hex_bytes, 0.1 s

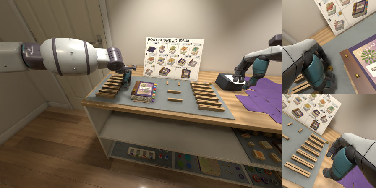R 449 239 400, 0 100 0, 19 0 98, 40, tips 22 28 153, 30 88 154, 6 88 154. L -91 391 620, 1 100 4, -13 4 -99, 16, tips 24 -33 133, 26 -84 136, 9 -54 93. Base. Camera 412, 0 61 79, 100 0 0

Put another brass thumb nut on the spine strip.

800800800800800800AA180080080080080080080080080080180882D800800800DDC800800800800800800800800800800800800
